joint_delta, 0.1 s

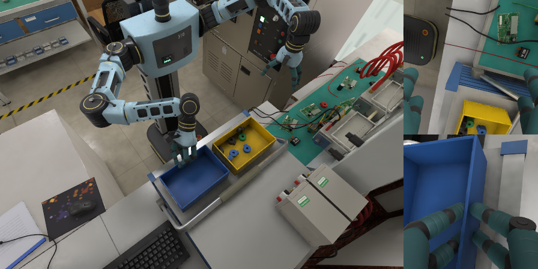R joints 91 45 -86 104 -123 106 49, 547 -268 261, 36 -46 -81, -93 -14 -33, 2, tips 19 -11 131, 19 7 130, -19 9 131, -19 -9 131. L joints 133 29 -124 69 -53 95 45, 540 221 390, 0 0 -100, 97 26 0, 112, tips 19 66 131, 19 -66 131, -19 -66 131, -19 66 131. Torso joints 681. Camera 838 -410 976, -41 33 -85, 61 79 1

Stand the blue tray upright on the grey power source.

R499500500500499499501508t500495500i500505500m500505500r500495500 L500500500500500500500500t500500500i500500500m500500500r500500500
